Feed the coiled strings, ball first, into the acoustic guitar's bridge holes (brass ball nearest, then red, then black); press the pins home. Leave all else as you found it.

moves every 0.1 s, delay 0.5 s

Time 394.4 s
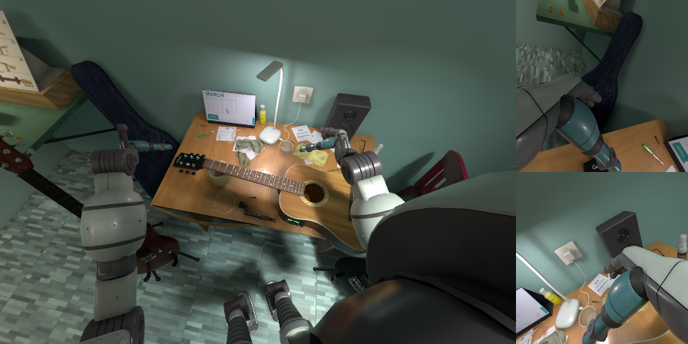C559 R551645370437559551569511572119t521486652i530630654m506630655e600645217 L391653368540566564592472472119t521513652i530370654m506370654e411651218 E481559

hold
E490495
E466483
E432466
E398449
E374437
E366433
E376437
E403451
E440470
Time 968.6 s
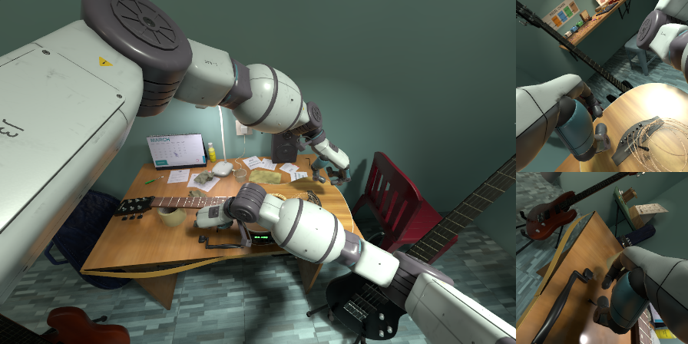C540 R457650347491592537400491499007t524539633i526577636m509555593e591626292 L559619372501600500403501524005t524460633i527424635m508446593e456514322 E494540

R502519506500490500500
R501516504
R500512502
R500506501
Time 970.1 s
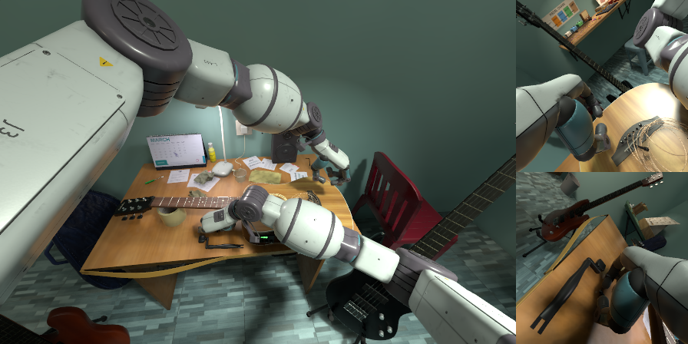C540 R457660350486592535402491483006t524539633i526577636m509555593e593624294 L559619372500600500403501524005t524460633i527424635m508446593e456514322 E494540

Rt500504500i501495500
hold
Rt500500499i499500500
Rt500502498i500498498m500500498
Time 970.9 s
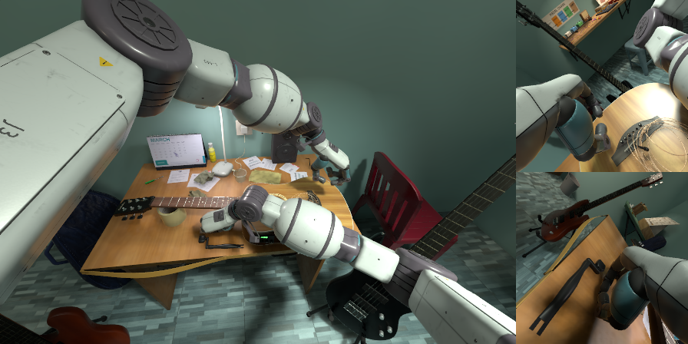C540 R457660350486592535402491483000t524547634i528567636m509555593e593624294 L559619372500600500403501524005t524460633i527424635m508446593e456514322 E494540

Rm500500496
Rm500500496
hold
R500499500m500500496
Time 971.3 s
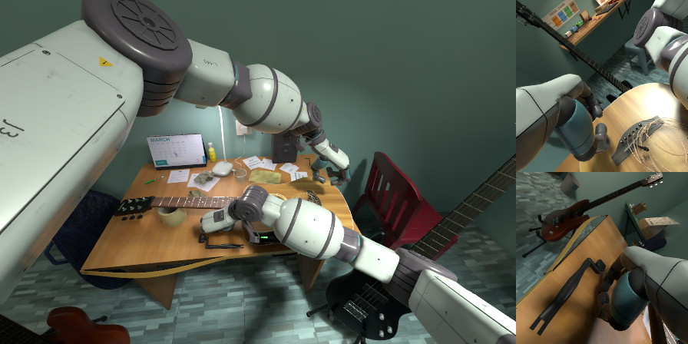C540 R457660350486592535402491483000t524546633i528567635m509554590e593624294 L559619372500600500403501524005t524460633i527424635m508446593e456514322 E494540

R500495500
R500490500
R500485498m500501499
R500477495t500502499i500498499m500501501
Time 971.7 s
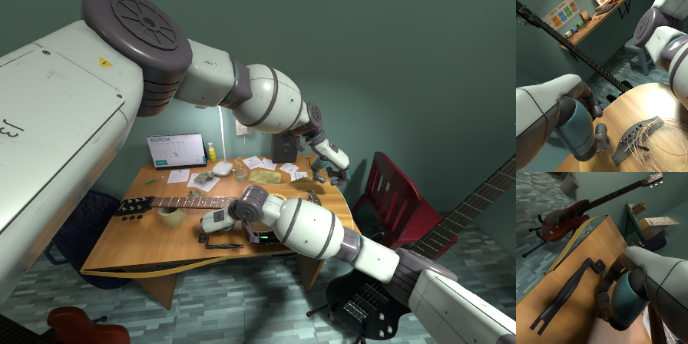C540 R457660350486592535402491483000t524547633i528567635m509554586e593624294 L559619372500600500403501524005t524460633i527424635m508446593e456514322 E494540

R501472492t501502499m500500502
R501479494m500500503
Rm500500503
hold
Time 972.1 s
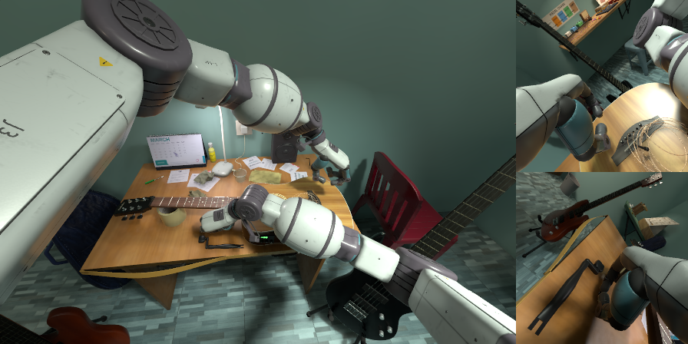C540 R457658349486592536402491483000t524547633i528567635m509554581e593624294 L559619372500600500403501524005t524460633i527424635m508446593e456514321 E494540

hold
hold
R499485493499501501500e502495503 L498494504496496497500e487511503
R498470487498502502500 L496489509492492494500e475520506
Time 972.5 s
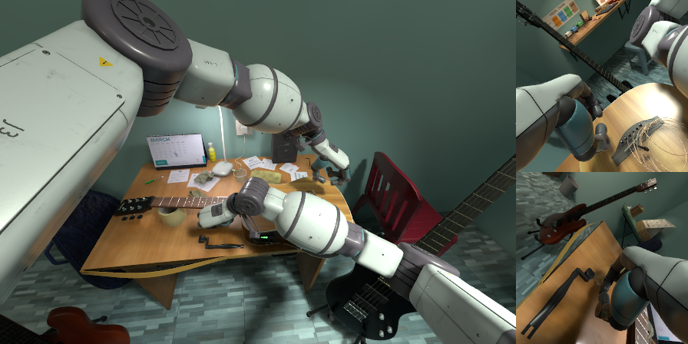C540 R457649347486592536402491483000t524546633i528567635m509555583e594621296 L559619372501600500403501524005t524460633i527424635m508446593e456514322 E494540

R496461485497503503500 L493487512490489492500e470524506
R496464485497503503500 L493488512490489491500e470526505
R499465484497503503500 L493488511490489491500e472521503
R504467484496504503500 L494488511490489491500e476518502
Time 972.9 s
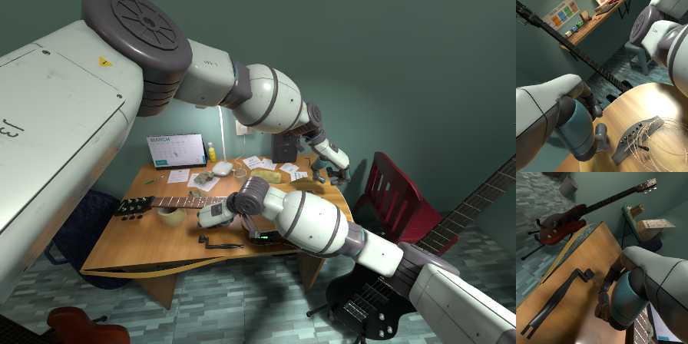C540 R457649347486592536402492483000t524546633i528567635m509555585e593621296 L559619372500600500403501524005t524460633i527424635m508446593e456514322 E494540

R515471486494506505500 L495486510490489491500
R528480486492509507500 L495488510490489492500
R540488487490512509500t500503499m500500499 L497494506493493495500
R547491488489513509500i500497499 L500497503
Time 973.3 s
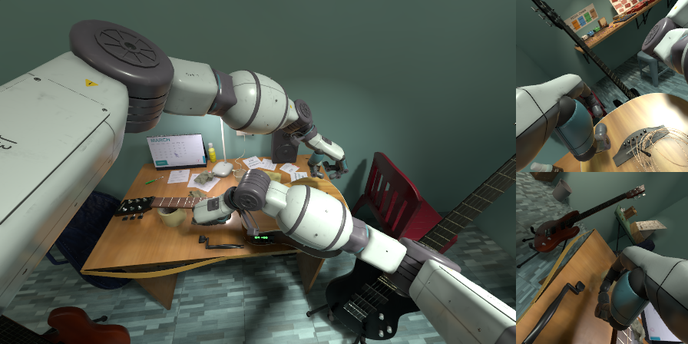C540 R456636342484593533402488487000t524546633i528567635m509555585e594619298 L558615376511599489401512511005t524460633i527424635m508446593e446522324 E494540

R550493488488513510500t500503498m500500498 L501500500500500499500
R550494488488512510500m500500498
R548494488488513510500t501504498i501496498m500500497
R547494490489513510500
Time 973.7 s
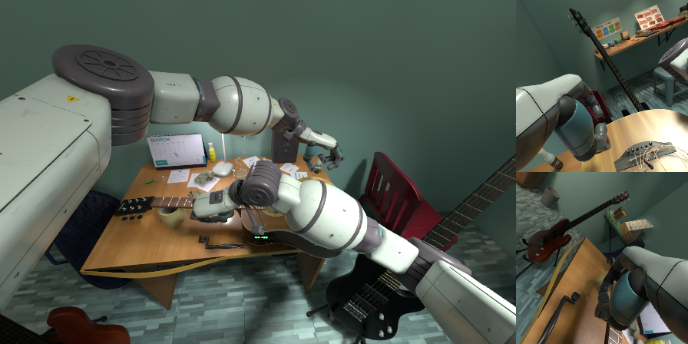C540 R462624335480594528402480497000t524546633i528567635m509555585e600618296 L556610379525594478403524493005t524460633i527424635m508446593e438528324 E494540

R546496492489513510500
R545497494489513510500
R543498496489513510500
R542499498488513509500 L500500500
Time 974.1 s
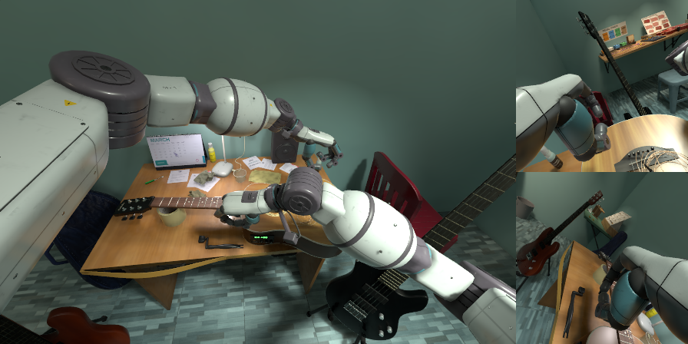C540 R478621331473594518406470516000t524547633i527567635m509555583e619618280 L555609380527593476404526490005t524460633i527424635m508446593e436529324 E494540

R540500501488513509500
R538500503489513510500
R537501504489513510500
R537502505489513510500
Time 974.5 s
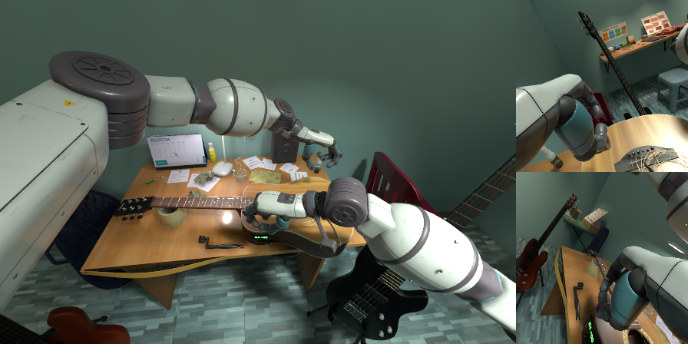C540 R498618326461592508417461540000t524547633i528567635m509555581e638612262 L555609380528593477404526490005t524460633i527424635m508446593e436529324 E494540

R536502505489513510500
R536502505489513510500
R536502505489513510500
R535502505489512509500
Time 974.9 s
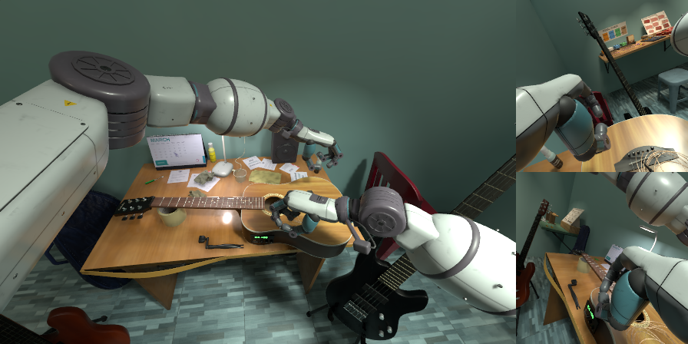C540 R514617326450586502432459560000t524547633i528567635m509555581e652602246 L556609380528593477404526490005t524460633i527424635m508446593e436529324 E494540

R531502504490511509500
R527502505491511508500e511464490
R526503506491511508500e507479486
R526502510490511508500e502495485
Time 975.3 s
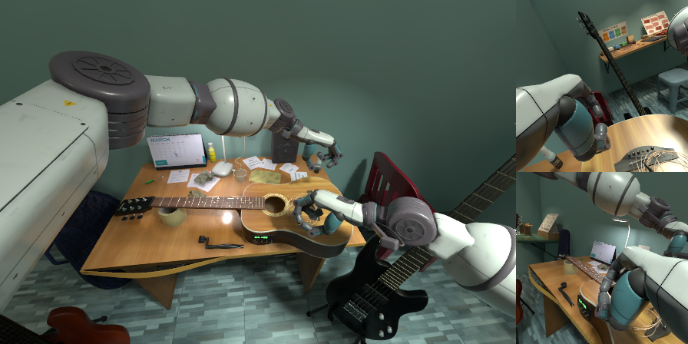C540 R526617328439580499448461576000t524547633i528567635m509555581e661588234 L555609380528593476404526490005t524460633i527424635m508446593e436529324 E494540

R527504514489512509500e500504485
R524505521489513509500t500503499
R519506527489513510500i500497499m500500501
R514507532490512509500t501503499e501491519
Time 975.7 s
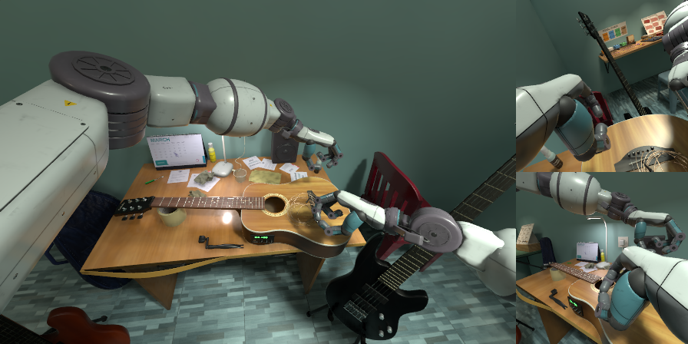C540 R541618330428570499468469590000t524547633i528567635m509555581e667573227 L555609380528593476404526490005t524460633i527424635m508446593e436529324 E494540

R512508535490512509500t501504498i500497498e497507517
R510509537490513509500i501496498e491527512
R509510536490513509500m500500499
R505511530492510506500
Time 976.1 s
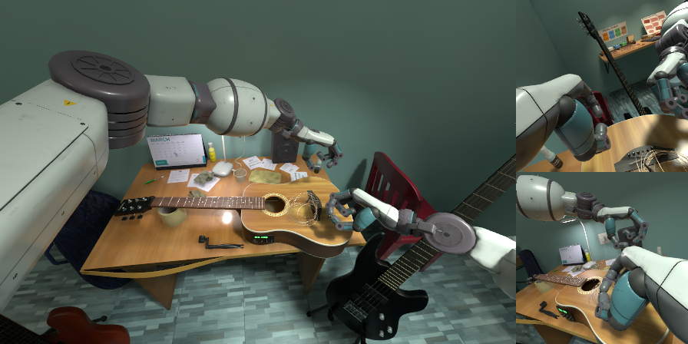C540 R551618335420560502487480597000t524546633i528567635m509555581e668571222 L555608380528593476404526490005t524460633i527424635m508446593e436529324 E494540

R500513522494507504500
R494514513
R490515506
R489515502
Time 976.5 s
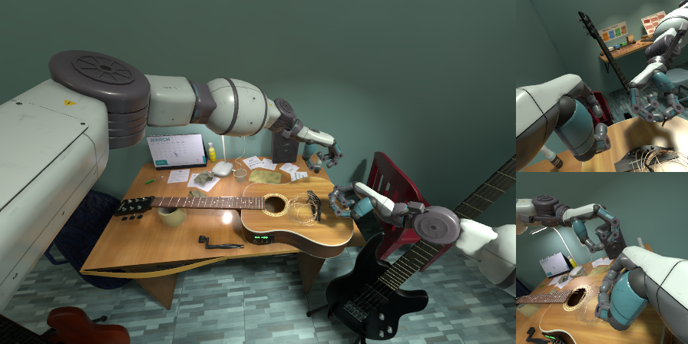C540 R555621349414550508505494600000t524546634i528567636m509555582e666576228 L556609380527593476404526490005t524460633i527424635m508446593e436529324 E494540

R490514501i500497499m500500501
R494509501t500503499m500500502
Rm500500503
R499500500t501503499m500500503
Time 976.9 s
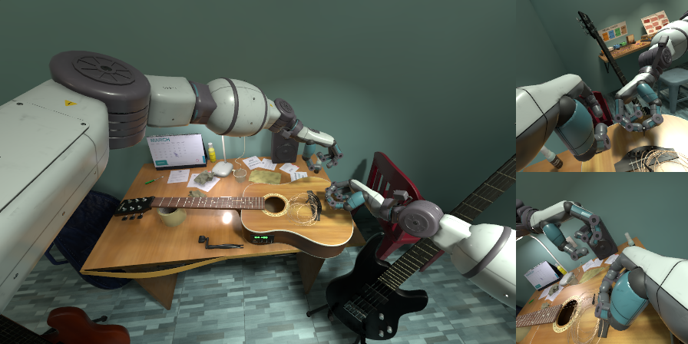C540 R555626359411545512515504599000t524546634i528567636m509555581e660591230 L555609380527593476404526490005t524460633i527424635m508446593e436529324 E494540

hold
hold
L499501498503496500500
L498503495507491499500
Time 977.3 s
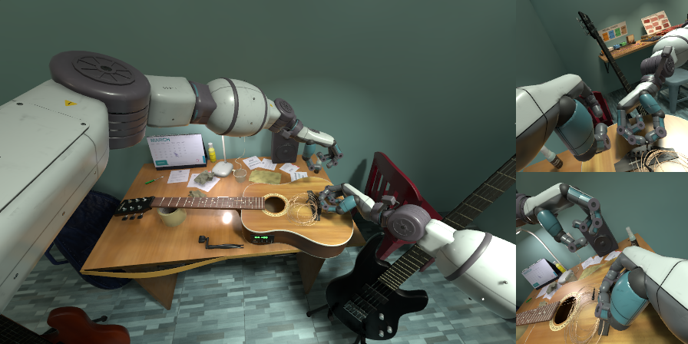C540 R551631360412545512516504599000t524546634i527567636m509555582e657599231 L555609380527593476404526490005t524460633i527424635m508446593e436529324 E494540

L496504492510487499500
L496504491512485498500
L497504491512485498500
L497505491512485498500
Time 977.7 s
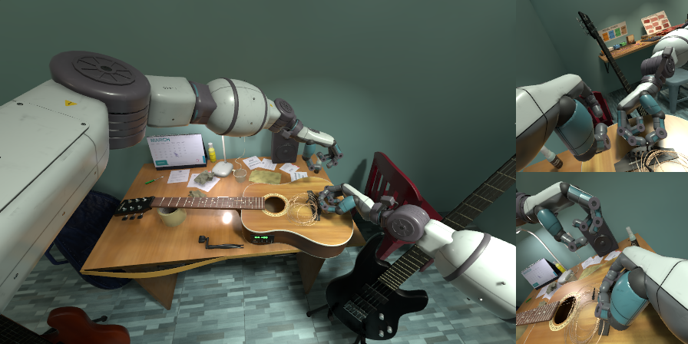C540 R551631360412545512516504599000t524546634i527566636m509555584e656599231 L556609380527593476404526490005t524460633i527424635m508446593e436529324 E494540

L498506491511486499500
L497506491512486499500
L498506491512486499500
L497506491512485499500
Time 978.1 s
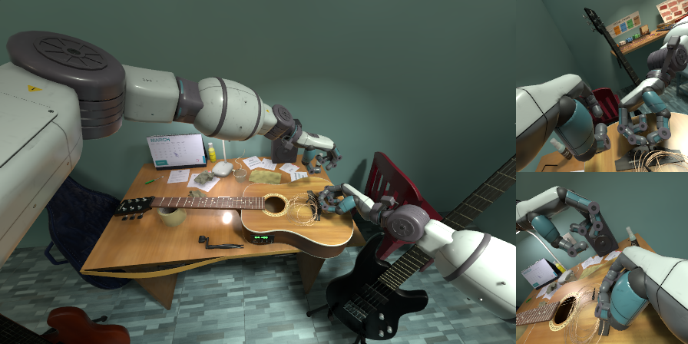C540 R551631360412545512516504599000t524546634i527566636m509555584e656599231 L555610378531595492407529478005t524460633i527424635m508446593e428522322 E494540

L498506491511485499500e510490499
L498506492511486499500e506500501
L498508492512486499500e503513504
L498507492512485499500e501519505
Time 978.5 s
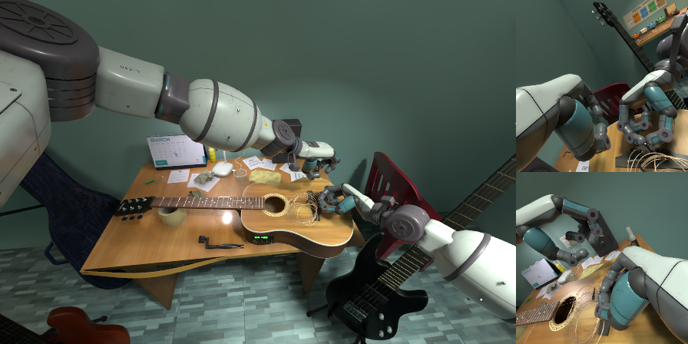C540 R551631360412545512516504599000t524546634i527566636m509555584e656599230 L553612376532594514413535465005t524460633i527424635m508446593e424514320 E494540

Re500501499 L499505493509489499500e502519505
L500503497505494500500e502510503
L501498501
hold
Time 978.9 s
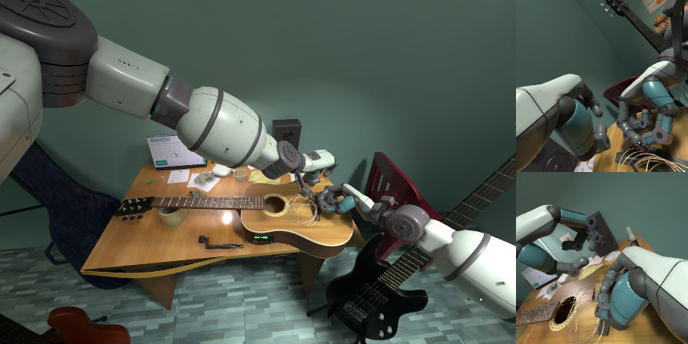C540 R551631360412545512516504599000t524546634i527566636m509555584e656599231 L552614374530590532421542455005t524460633i527424635m508446593e426510319 E494540

L500501500
R500501500
R501504499
R502506498500501500500
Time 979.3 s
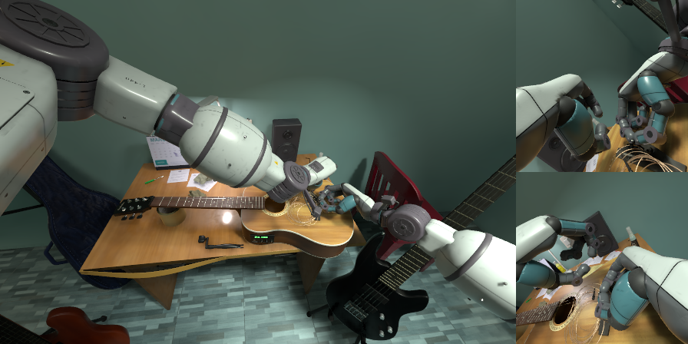C540 R551630360412545513516503599000t524546634i527566636m509555584e656599230 L551615372524584549430550449005t524460633i527424635m508446593e427515321 E494540

R502505498
hold
hold
hold
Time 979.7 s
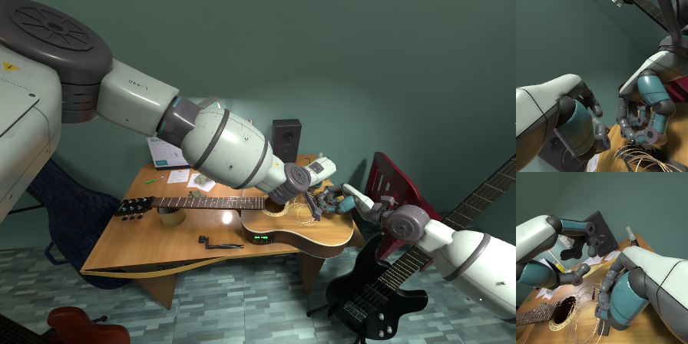C540 R551631360412545512516504599000t524546634i527566636m509555584e656599230 L551616372524584549430550449005t524460633i527424635m508446593e427516321 E494540

R501500501
Ri501497498
R501501501
R500503501
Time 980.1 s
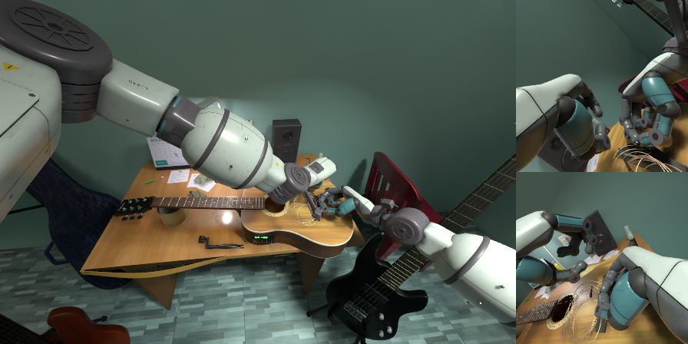C540 R551633359412545513517504599000t524546634i527566636m509555584e656600229 L551616372524584549430550449005t524460633i527424635m508446593e427516321 E494540

R500503500
R500504500
hold
hold
hold
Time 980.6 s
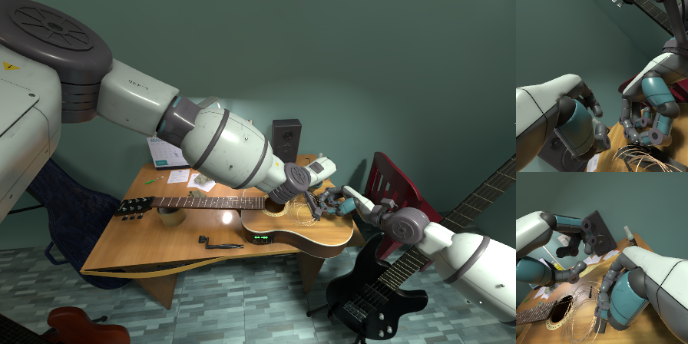C540 R552633360412545513517504599000t524546634i528566636m509555584e656600230 L551616372524584549430550449005t524460633i527424635m508446593e427516321 E494540

R500499500
R500498500
R499498499
hold
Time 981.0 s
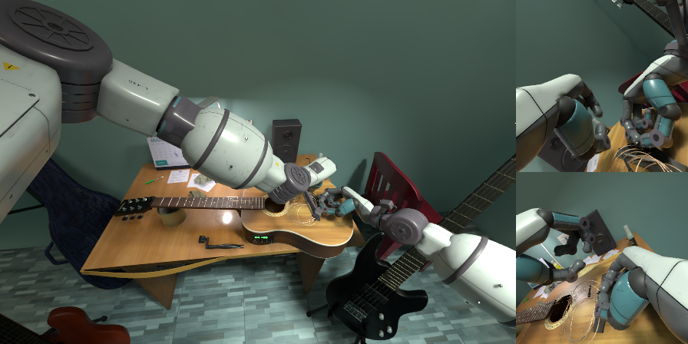C540 R552634360412545513517504599000t525546634i528566635m509555584e656600230 L551616372524584549430550449005t524460633i527424635m508446593e427516321 E494540

R499500499
hold
R500501500
R500502500
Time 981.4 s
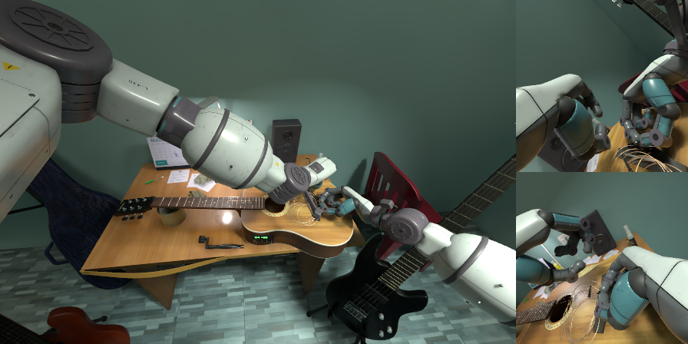C540 R552634360412545513517504599000t525547634i528566635m509555584e656600230 L551616372524584549430550449005t524460633i527424635m508446593e427516321 E494540

R500503500
R500503500
hold
hold
hold
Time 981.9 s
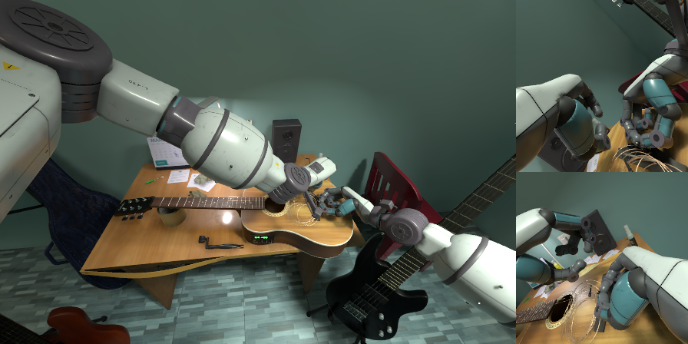C540 R551634359412545513517504599000t525547634i528566635m509555584e656600229 L551616372524584549430550449005t524460633i527424635m508446593e427516321 E494540

R500501500
R501502500
R501503500
R501503500
Rt499503498m500500499
Rt498504498i500497498m500500498
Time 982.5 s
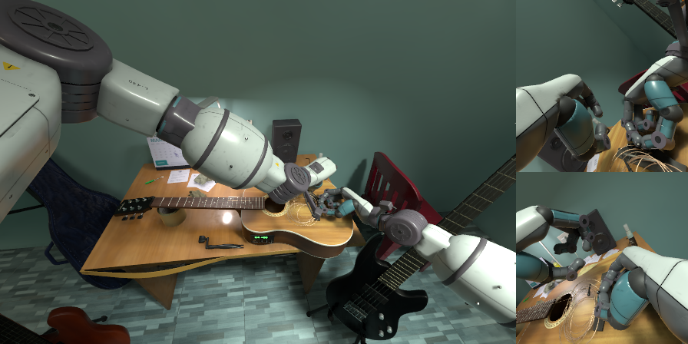C540 R551635359412545513517504599000t525547634i528566635m509555584e656601229 L551616372524584549430550449005t524460633i527424635m508446593e427516321 E494540

Ri500496498m500500497
Rt499505498m500500497
Ri501495497m500501497
Rt499503499i500498499m500500499
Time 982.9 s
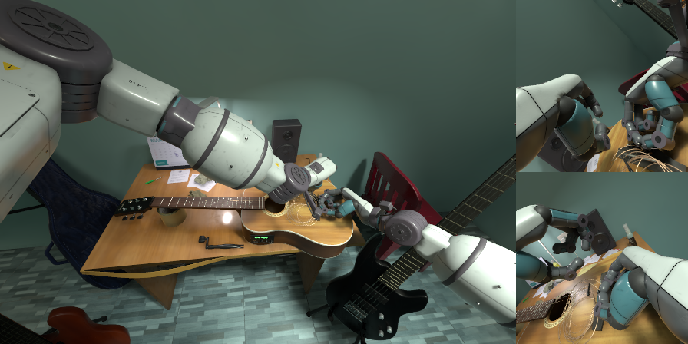C540 R552635360412545513517503599000t526547634i528566635m509555584e656600230 L551616372524584549430550449005t524460633i527424635m508446593e427516321 E494540

R500501500t500500499i500500499m500500502
Rt500499500i500501500
R500500500
Rt500498500i500502500
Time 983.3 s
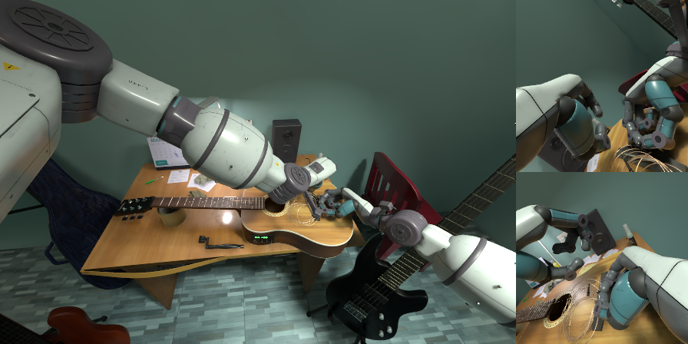C540 R552635360412545513517503599000t526547634i528566635m509555582e656600230 L551616372524584549430550449005t524460633i527424635m508446593e427516321 E494540

R500500500t500497500
Rt499494500i499505500
Ri499507500m500499505
Rt498496500m500500507
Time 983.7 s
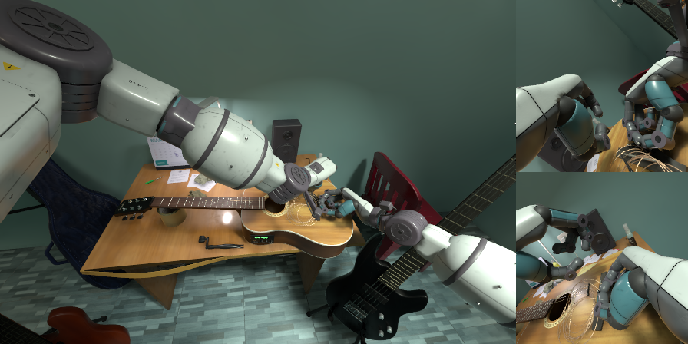C540 R552636359412545513517504599000t526547633i528566635m509555582e656600229 L551616372524584549430550449005t524460633i527424635m508446593e427516321 E494540

Rt498497500m500500507
Ri500501501m500500505
Rt498498500m500500504
R500500500t498498500
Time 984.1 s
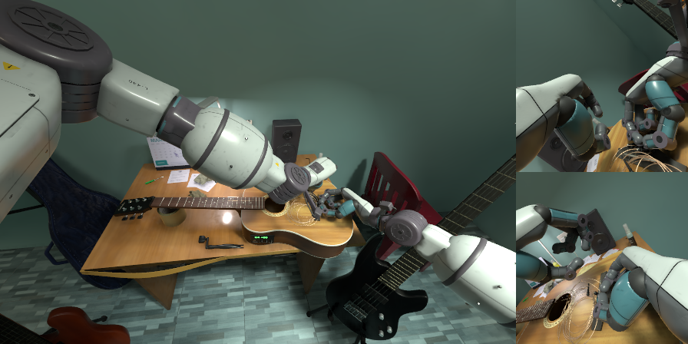C540 R552636359412545513517504599000t526544633i528569635m509555583e656600229 L551616372524584549430550449005t524460633i527424635m508446593e427516321 E494540

R500499500
R499497500t498499501
R497497500
R495497500t500501501
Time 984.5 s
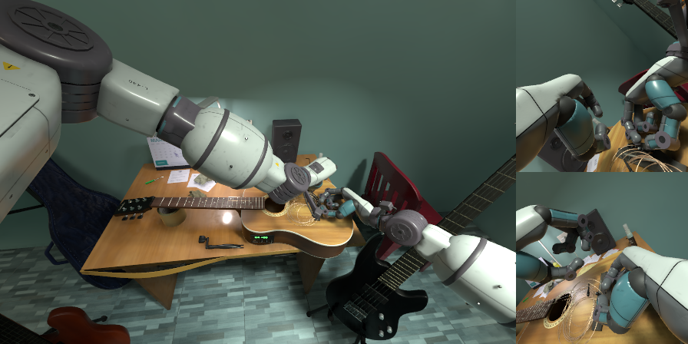C540 R552635359412545513517504599004t525540633i527575635m509555590e656600229 L551616372524584549430550449005t524460633i527424635m508446593e427516321 E494540

R494499499t501502500
R495499499t501503500
R497500499
R499500500
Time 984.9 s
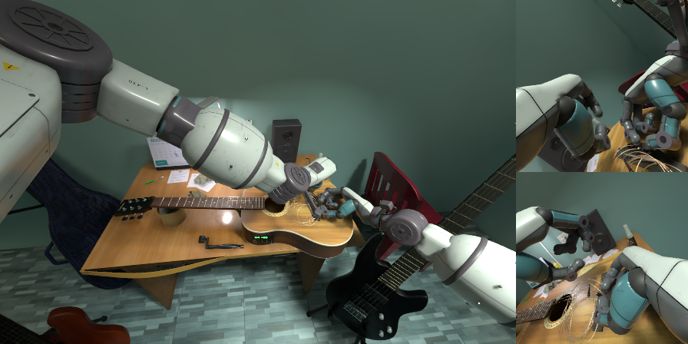C540 R551635359412545513517504599006t523538633i527575636m509555593e656600229 L551616372524584549430550449005t524460633i527424635m508446593e427516321 E494540

hold
hold
hold
hold
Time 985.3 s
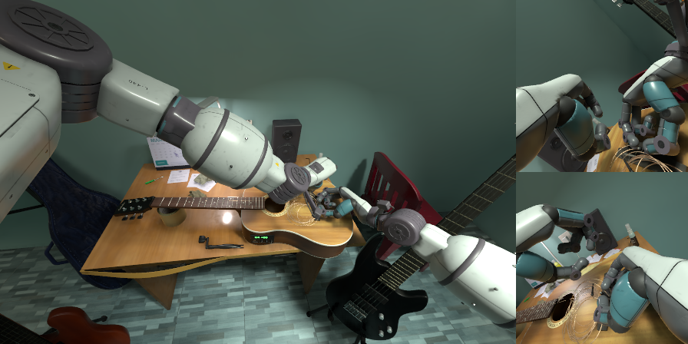C540 R549634359412545513517504599004t524540634i527575636m509555593e654603229 L551616372524584549430550449005t524460633i527424635m508446593e427516321 E494540

Rt500501500i500498500
Rt500504500i500495500
Ri500495500
Rt500505500i501494500
